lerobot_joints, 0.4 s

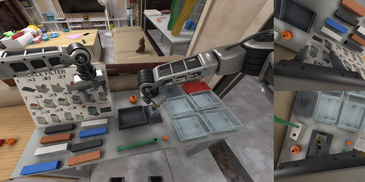R joints 92 19 -114 105 -109 85 -38, 426 -105 891, 24 -31 -92, -79 -61 0, 11. L joints 87 44 -95 103 -93 84 82, 439 181 938, -1 0 -100, -39 92 0, 70. Torso joints 441. Base. Camera 119 -2 1313, 67 -2 -74, -3 -100 0
{"right_j1.pos": 92.0, "right_j2.pos": 19.4, "right_j3.pos": -113.6, "right_j4.pos": 104.5, "right_j5.pos": -109.3, "right_j6.pos": 85.0, "right_j7.pos": -38.3, "right_grip.pos": 10, "left_j1.pos": 87.1, "left_j2.pos": 44.3, "left_j3.pos": -95.2, "left_j4.pos": 102.9, "left_j5.pos": -93.2, "left_j6.pos": 83.5, "left_j7.pos": 81.6, "left_grip.pos": 63, "t1.pos": 440.8, "forward.pos": 0.0, "left.pos": 0.0, "turn_left.pos": 0.0}

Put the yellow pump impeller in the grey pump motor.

{"right_j1.pos": 91.1, "right_j2.pos": 19.1, "right_j3.pos": -114.2, "right_j4.pos": 103.9, "right_j5.pos": -110.1, "right_j6.pos": 84.3, "right_j7.pos": -38.2, "right_grip.pos": 0, "left_j1.pos": 87.1, "left_j2.pos": 44.3, "left_j3.pos": -95.2, "left_j4.pos": 102.9, "left_j5.pos": -93.2, "left_j6.pos": 83.5, "left_j7.pos": 81.6, "left_grip.pos": 63, "t1.pos": 440.8, "forward.pos": 0.0, "left.pos": 0.0, "turn_left.pos": 0.0}
